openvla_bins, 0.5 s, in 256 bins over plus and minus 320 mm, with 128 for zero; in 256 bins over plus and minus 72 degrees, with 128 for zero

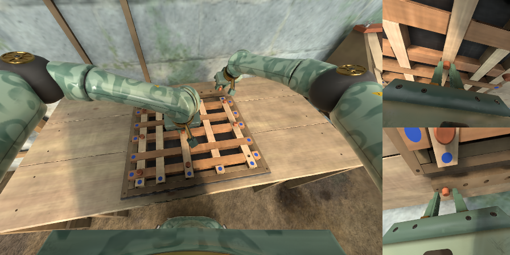R 154 -216 675, -12 12 99, -97 20 -15, 31. L -34 8 506, -5 31 95, -99 13 -9, 16. Base. Head 0 54. Camera 454, 0 -59 -81

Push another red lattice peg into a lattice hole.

128 128 128 128 128 128 1 128 128 128 128 128 128 0 128 128 128 128 128
